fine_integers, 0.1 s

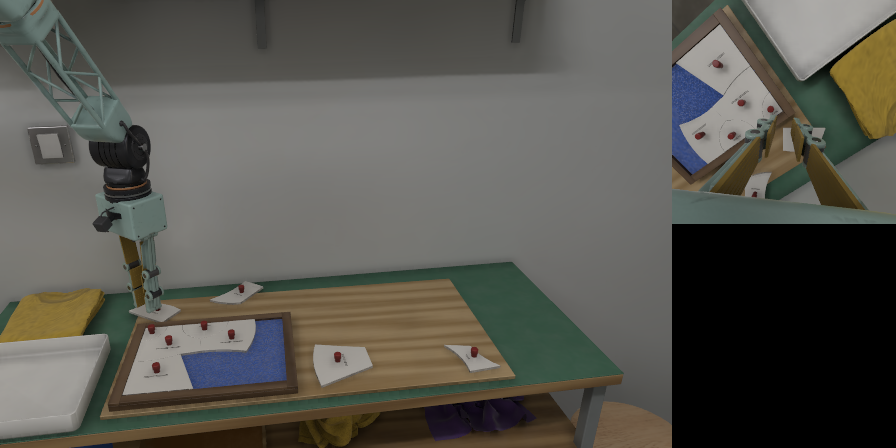R 645 -260 94, 0 0 -100, 70 72 0, 30. Base. Camera -423 -528 691, 91 -13 -39, -15 -99 -1
64483,-26031,9382,-11828,-29092,50,3025,0,0,0

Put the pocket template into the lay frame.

64468,-26103,9368,-11818,-29099,4,3025,3,3088,-3
